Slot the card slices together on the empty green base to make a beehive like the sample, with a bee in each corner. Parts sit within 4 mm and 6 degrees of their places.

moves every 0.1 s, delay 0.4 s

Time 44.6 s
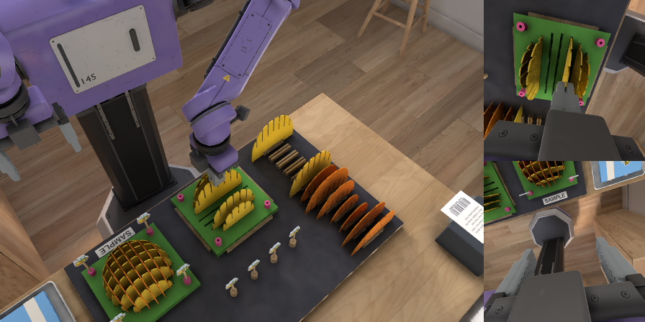C555 R413638350500600500417500444094e329594348 L482683367500600500436500577002e519593434

L500489500
L504479502
L510470507e505491519
L523466512e511493529
L539466515e516497537
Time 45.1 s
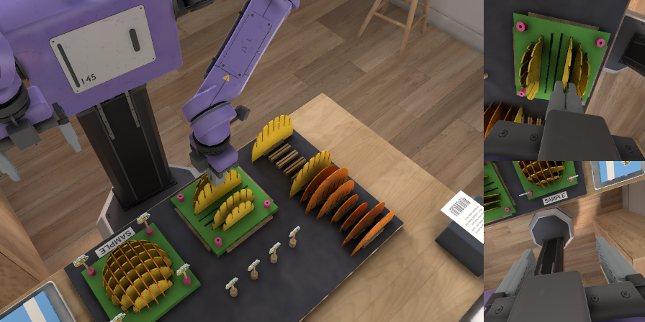C555 R413638350500600500417500444094e329594348 L482682367500600500436500577006e519592435

L553472515500500500506e518502539
L562479514e518507537
L565488512501500500500e518512532
L567497511
L567506510
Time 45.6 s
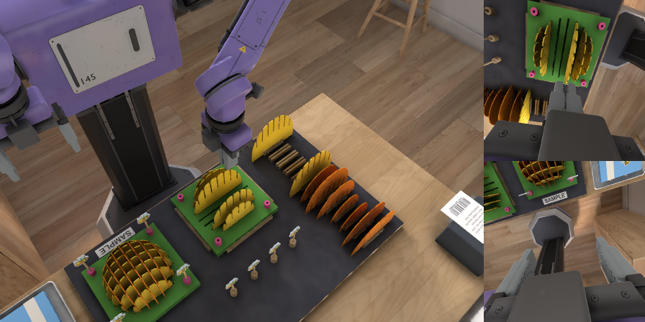C555 R412638350500600500417500444094e329594348 L491669371500600499436501577006e522590444

L566514510
L559519510
L549523511e512521511
L534523509
L519520506
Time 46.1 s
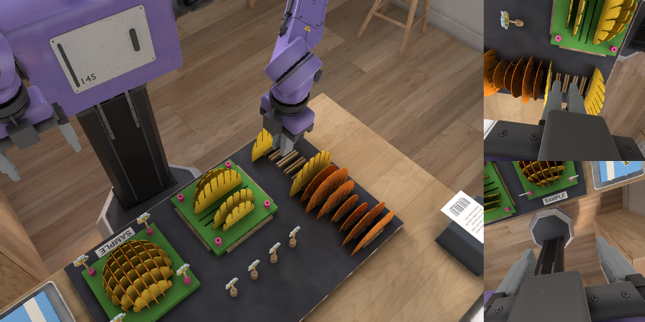C555 R413638350500600500417500444094e329594348 L522667377499600500436500577012e530597459

L507513503
L501507501
L500502500500500500500
hold
L500500500
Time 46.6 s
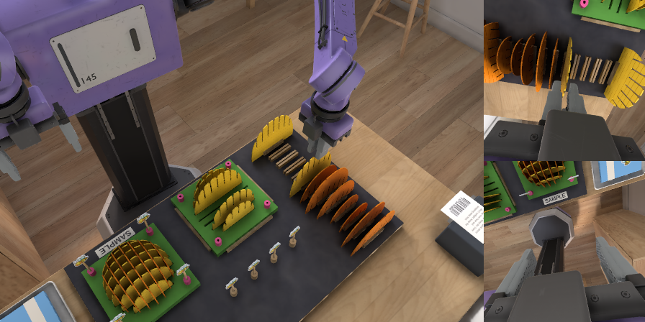C555 R413638350500600500417500444094e329594348 L536676380500600500436500577012e534603462

hold
L499503501
L499509502
L499515503
L500517502
L500514501
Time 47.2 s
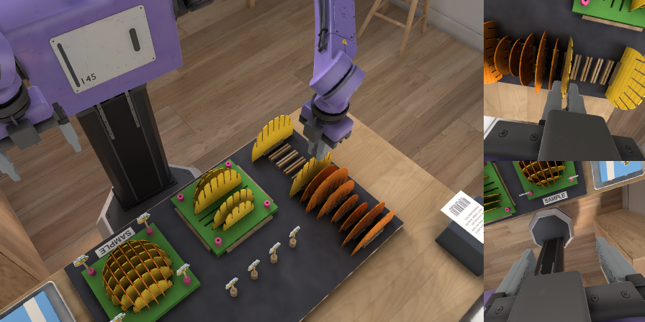C555 R413638350500600500417500444094e329594348 L536677380500600500436500577012e534603462

L501509499
hold
L500502499
hold
L500500500500501500487
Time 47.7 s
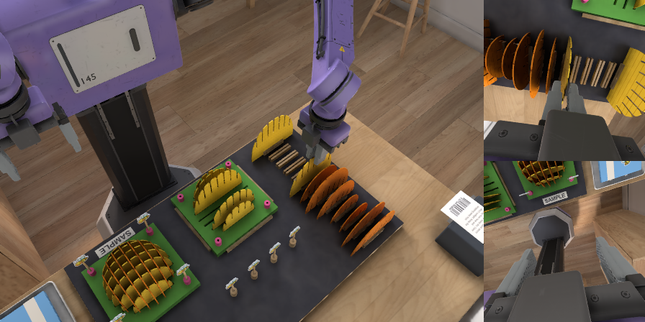C555 R413638350500600500417500444094e329594348 L536682381500600500436500577012e535605462

hold
hold
L500500500
L500499500
L500493500
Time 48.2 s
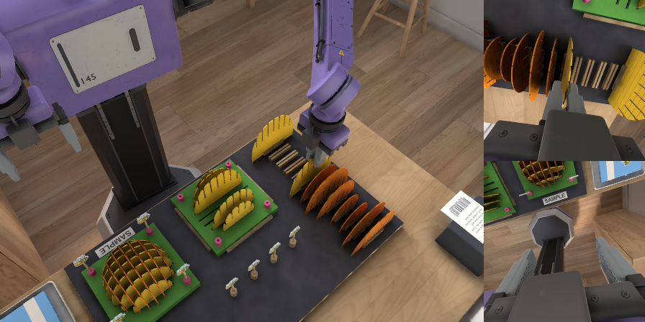C555 R413638350500600500417500444094e329594348 L536683381500600500436500577001e535605462

L500486500
L499479500
L496475501
L485476502e497492505
L471479503
L456483501
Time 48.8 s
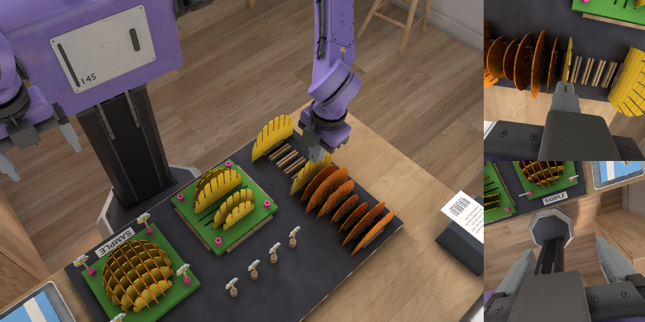C555 R413638350500600500417500444094e329594348 L536679381500600500436500577001e534604462

L446486499501499499500
L441490492
L441493484502499498500e484481470
L444496474
L448499466502500499500
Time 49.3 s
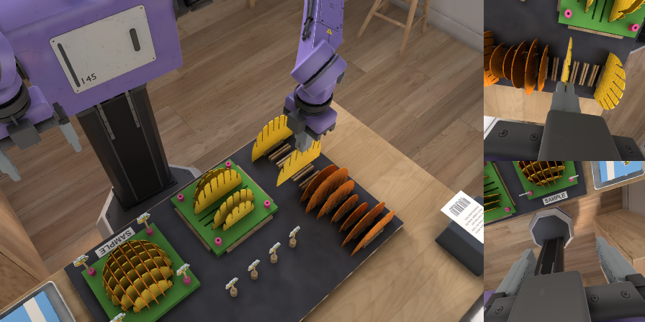C555 R413638350500600500417500444094e329594348 L525671381500600500436500577001e533600464

L452504462
L454509462501500499500e475497449
L461516468
L470520475
L483520485
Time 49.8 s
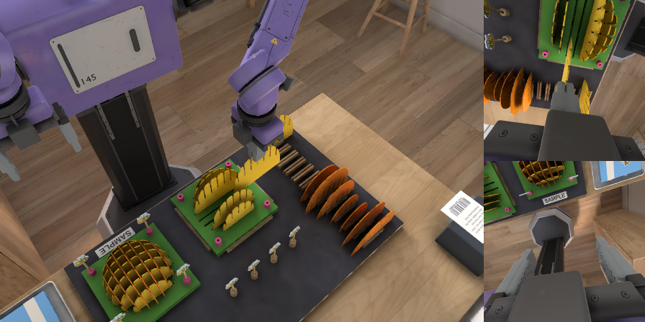C555 R413638350500600500417500444094e330595348 L501669372503600502436500576001e525592450

L493516493
L499510498
hold
hold
hold
